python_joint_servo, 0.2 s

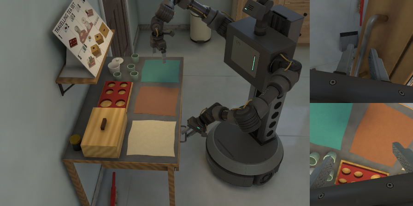R joints 133 33 -118 97 -84 34 148, 519 -293 1009, 0 0 -100, 0 100 0, 110. L joints 86 22 -120 109 -28 -42 35, 551 62 685, 54 -35 -77, 64 -42 64, 28. Torso joints 584. Base. Camera 1207 1107 2083, -30 -67 -68, -88 46 -6
right.servo_j([2.316, 0.575, -2.055, 1.698, -1.463, 0.596, 2.575])
right.gripper.move(0.110)
left.servo_j([1.494, 0.391, -2.101, 1.906, -0.485, -0.732, 0.610])
left.gripper.move(0.028)
torso.move(0.584)
base.move(0.000, 0.000, 0.000)

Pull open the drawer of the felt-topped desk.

left.servo_j([1.491, 0.388, -2.100, 1.898, -0.483, -0.729, 0.606])
